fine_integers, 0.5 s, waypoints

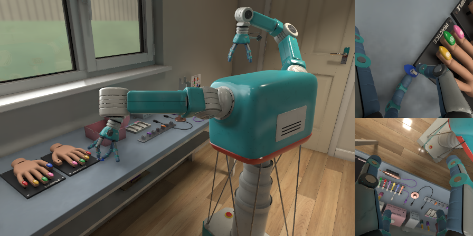R 328 -186 372, 0 0 -100, 0 100 0, 126, tips 0 -73 123, 72 0 123, 0 72 123, -72 0 123. L 369 579 19, -19 54 -82, -27 78 57, 15, tips 0 14 123, 96 0 109, 0 -14 123, -92 0 112. Base. Camera -557 834 560, 76 -53 -37, -57 -82 0
32843,-18573,37238,28,31380,17,12610,0,-7256,12322,7237,0,12328,0,7238,12328,-7239,0,12328,36911,57910,1858,4786,-28676,-8967,1480,0,1403,12327,9599,0,10882,0,-1417,12319,-9203,0,11218,0,0,0

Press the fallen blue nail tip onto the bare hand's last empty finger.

32860,-18565,37232,27,31386,15,12610,0,-7253,12323,7235,0,12329,0,7235,12329,-7235,0,12329,36857,58108,1811,4822,-28832,-8634,1398,0,1358,12272,9631,0,10878,0,-1315,12317,-9594,0,10827,3,1,0
